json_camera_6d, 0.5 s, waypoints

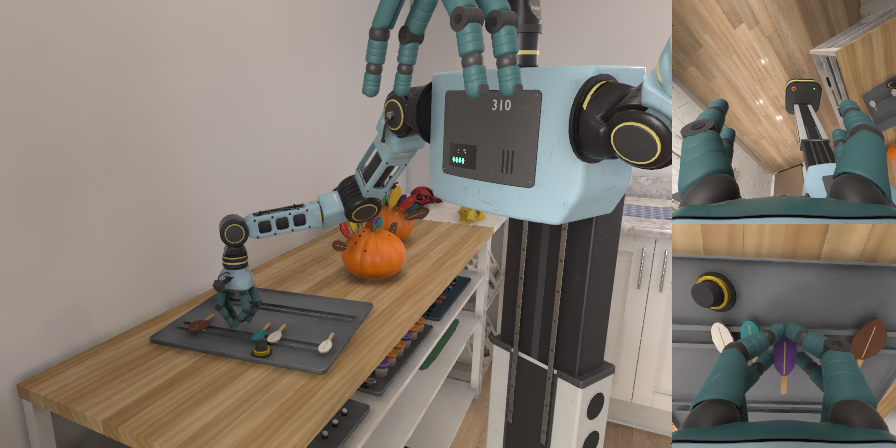R -236 229 1242, 0 97 23, -95 -7 29, 0, tips 19 -3 130, 19 7 131, -19 20 131, -19 -19 131. L 84 -122 440, 1 97 25, -53 -21 82, 112, tips 19 66 131, 19 -66 131, -19 -66 131, -19 66 131. Base. Camera 587, -1 -97 -25
{"right": {"position": [-0.236, 0.229, 1.242], "rotation": [-0.300, 0.221, -0.928, -0.954, -0.067, 0.293], "gripper": 0.000, "thumb": [0.019, -0.003, 0.130], "index": [0.019, 0.007, 0.131], "middle": [-0.019, 0.020, 0.131], "ring": [-0.019, -0.019, 0.131]}, "left": {"position": [0.084, -0.122, 0.440], "rotation": [-0.850, 0.143, -0.507, -0.527, -0.208, 0.824], "gripper": 0.112, "thumb": [0.019, 0.066, 0.131], "index": [0.019, -0.066, 0.131], "middle": [-0.019, -0.066, 0.131], "ring": [-0.019, 0.066, 0.131]}, "base": [0.000, 0.000, 0.000]}

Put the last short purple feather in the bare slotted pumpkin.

{"right": {"position": [-0.157, 0.133, 1.330], "rotation": [-0.479, -0.170, -0.861, -0.857, -0.124, 0.501], "gripper": 0.000, "thumb": [0.019, 0.014, 0.119], "index": [0.019, -0.021, 0.112], "middle": [-0.019, -0.011, 0.115], "ring": [-0.019, 0.011, 0.115]}, "left": {"position": [0.084, -0.123, 0.441], "rotation": [-0.850, 0.142, -0.507, -0.526, -0.209, 0.824], "gripper": 0.112, "thumb": [0.019, 0.066, 0.131], "index": [0.019, -0.066, 0.131], "middle": [-0.019, -0.066, 0.131], "ring": [-0.019, 0.066, 0.131]}, "base": [0.000, 0.000, 0.000]}
